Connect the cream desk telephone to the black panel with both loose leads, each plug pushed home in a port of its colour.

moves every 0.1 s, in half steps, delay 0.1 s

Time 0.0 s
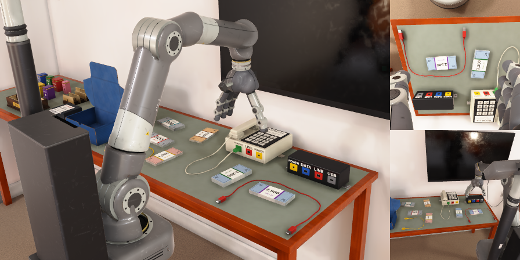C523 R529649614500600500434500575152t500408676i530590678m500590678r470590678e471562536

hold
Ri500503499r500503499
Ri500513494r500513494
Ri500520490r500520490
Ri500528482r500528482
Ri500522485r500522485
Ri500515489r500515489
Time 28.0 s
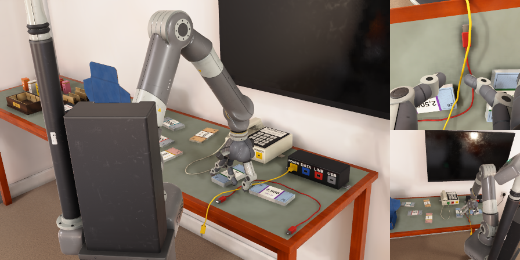C523 R525711615500600500441500581031t500472676i530616665m500526678r470625657e477564577

R472502500500498500500i500506495
R467508499500496500500
R471516498500496500500
R484524500i500505496
R492528499i500505496
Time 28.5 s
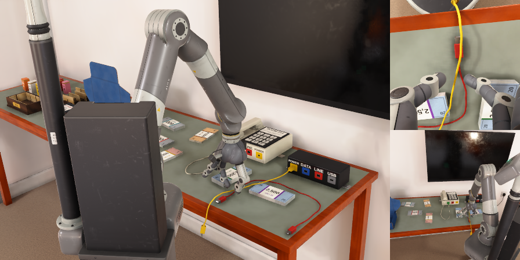C523 R518714615500600500439500579031t500472676i530619662m500526678r470625657e475564578

R498524500i500505496
R500516500i500504496
R500508500i500503497
hold
hold
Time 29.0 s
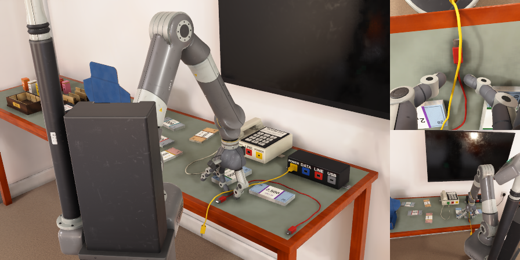C523 R518718615500600500439500579031t500472676i530624658m500526678r470625657e477566580

hold
Rt500504500m500495500
R500502500
Rt500504500
Rt500504500m500495500
Rt500504500m500495500
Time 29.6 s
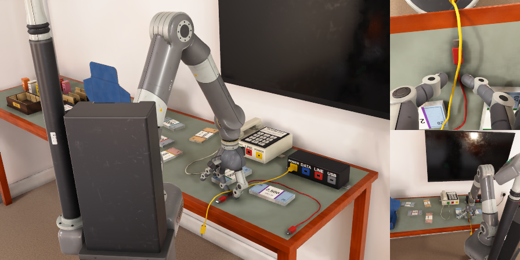C523 R518718615500600500439500579021t500476675i530624657m500521678r470625657e477566580

Rt500504500
Rt500504500m500495500
Rt500504500m500495500
Rt500504500m500495500
Rt500504500m500495500
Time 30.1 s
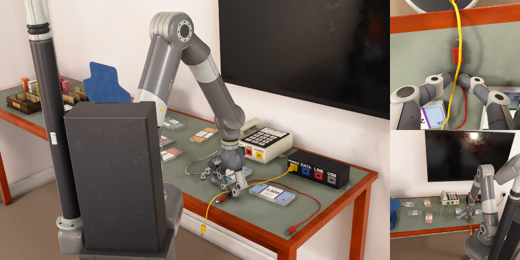C523 R518718615500600500439500579010t500481675i530624657m500514678r470625657e477566580

Rt500504500m500495500
Rt500504500m500495500
Rt500504500m500495500
Rt500504500m500495500
Rt500504501m500495500
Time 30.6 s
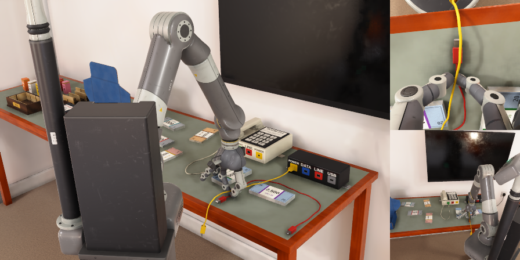C523 R518718615500600500439500579000t500486676i530624657m500508678r470625657e477566580

Rt500504500
Rt500505500m500495499
Rt500507499
R500496500t500507499
R500486500t500505498m500492497
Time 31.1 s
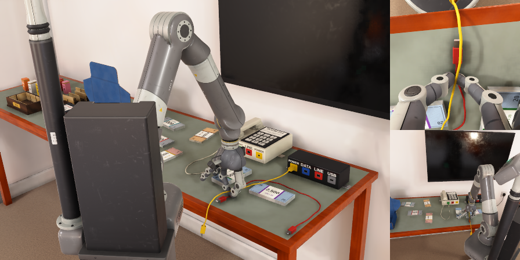C523 R518718615500600500439500579000t500489677i530624657m500508680r470625657e477566580

R498472502t500510495i500496504m500482492r500496503
R495458505500502500500t500517491i500493506m500472485r500493506
R491450505500506500500t500521489i500493506m500466480r500493506
R487444506500510500500i500492506r500492506
R483442509500514500500i500492506r500492506
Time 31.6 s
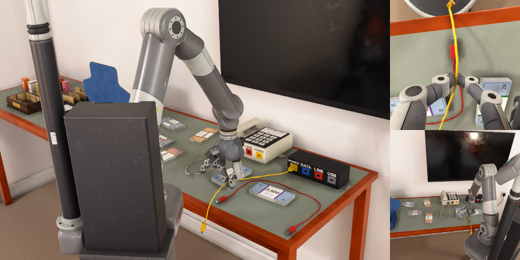C523 R516706616500600500442500582000t500490676i530617663m500507680r470617663e470561573

R476442514500516500500i500492506m500467481r500492506
R468444519498518500500i500492505r500492505
R461448522498520500500i500492505r500492505
R456454529500522500500i500493505r500492505
R452462533500526500500i500492504r500492504
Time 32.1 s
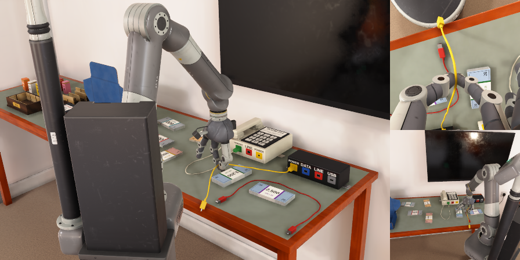C523 R508692621501600500456500590000t500490676i530606671m500507680r470606671e462557565

R451472536500526502500i500496502r500494503
R451482538500524502500i500500499r500496502
R455492537500522500500i500498501r500496502
R459502535500518500500i500496502r500496502
R466510527500514502500i500495503
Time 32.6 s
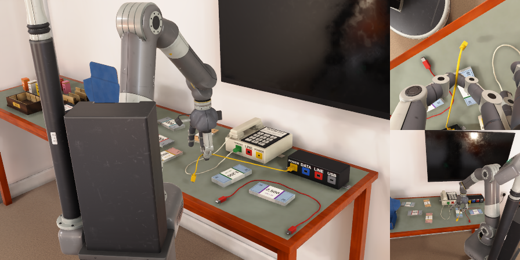C523 R496687631501600500479500598000t500490676i530601674m500507680r470598675e457556563

R476512518500510502500r500498501
R485508510i500498501
R493504505i500499500
Rr500499500
Ri500499500
